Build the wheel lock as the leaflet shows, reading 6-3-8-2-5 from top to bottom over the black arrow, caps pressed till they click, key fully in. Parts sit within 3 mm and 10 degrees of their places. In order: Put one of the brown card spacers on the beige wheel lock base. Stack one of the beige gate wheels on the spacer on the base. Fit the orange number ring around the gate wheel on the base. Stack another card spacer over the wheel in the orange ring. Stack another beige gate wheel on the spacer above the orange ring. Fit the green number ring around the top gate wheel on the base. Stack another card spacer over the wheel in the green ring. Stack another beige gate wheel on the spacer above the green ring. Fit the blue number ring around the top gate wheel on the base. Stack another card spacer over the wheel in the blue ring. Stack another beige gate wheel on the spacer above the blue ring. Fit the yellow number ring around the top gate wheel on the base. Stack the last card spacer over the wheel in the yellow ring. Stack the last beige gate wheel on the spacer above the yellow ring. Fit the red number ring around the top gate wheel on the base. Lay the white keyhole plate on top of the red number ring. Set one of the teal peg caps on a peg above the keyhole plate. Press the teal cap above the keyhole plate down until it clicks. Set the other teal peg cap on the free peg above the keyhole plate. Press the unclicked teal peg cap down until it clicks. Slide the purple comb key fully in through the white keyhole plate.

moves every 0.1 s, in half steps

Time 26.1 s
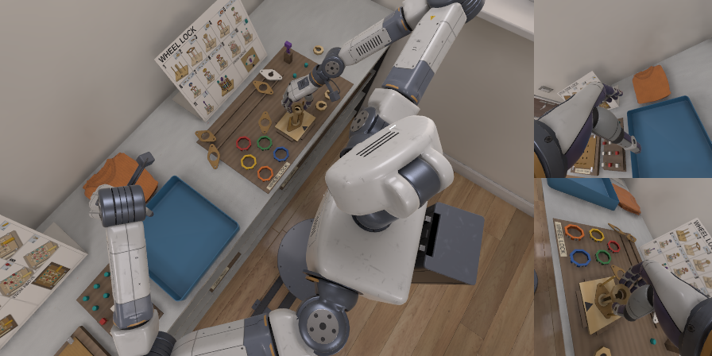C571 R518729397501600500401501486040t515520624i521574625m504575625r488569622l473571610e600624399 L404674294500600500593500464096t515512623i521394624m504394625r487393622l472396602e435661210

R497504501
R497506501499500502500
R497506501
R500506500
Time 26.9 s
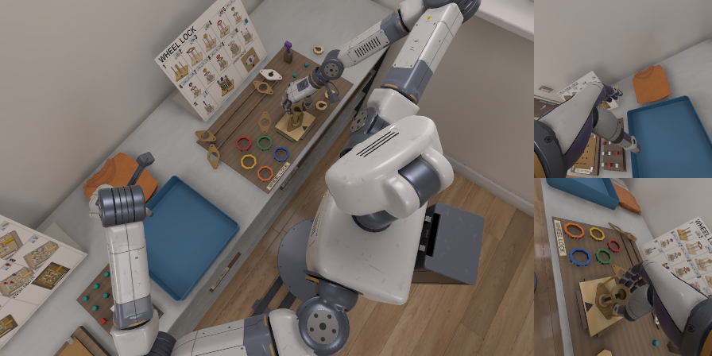C571 R518732397500600500401500486040t515520624i521574625m504575625r488569622l473571610e599626400 L404674294500600500593500464096t515512623i521394624m504394625r487393622l472396602e435661210

R500520500
R501528498
R500534500
R500538500
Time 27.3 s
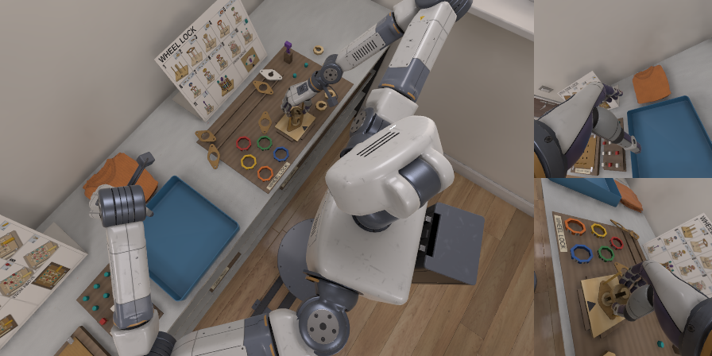C571 R518737397500600499401500486040t515520624i521574625m504575625r488569622l473571610e596628403 L404674294500600500593500464096t515512623i521394624m504394625r487393622l472396602e435661210

R499540502
R500540500
R500540500
R500538500
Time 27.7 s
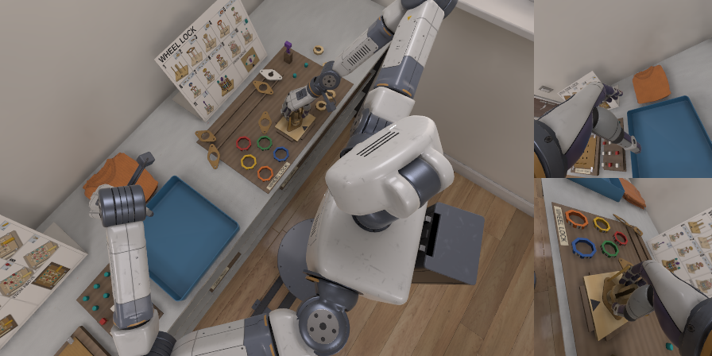C571 R518745397500600500401500486040t515520624i521574625m504575625r488569622l473571610e590630407 L404674294500600500593500464096t515512623i521394624m504394625r487393622l472396602e435661210

R500534500
R500528500
R500522500
R500516500
